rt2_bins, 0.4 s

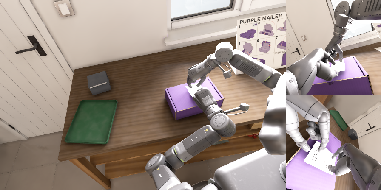R 560 -98 90, 15 -3 -99, 21 98 0, 11, tips 15 28 124, 15 65 125, 6 44 74, -10 40 66, -22 39 60. L 471 -92 112, 62 -30 -72, -78 -15 -61, 10, tips 15 -28 124, 16 -63 125, 6 -43 73, -10 -41 63, -22 -40 57. Base. Camera 37 274 770, 65 -12 -75, -33 -93 -14

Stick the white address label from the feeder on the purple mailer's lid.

0 128 128 128 128 128 128 220 128 128 128 128 129 128 128 128 128 128 128 128 128 128 128 126 129 128 128 128 128 237 128 128 128 128 128 128 128 128 129 128 129 130 128 128 129 128 128 128
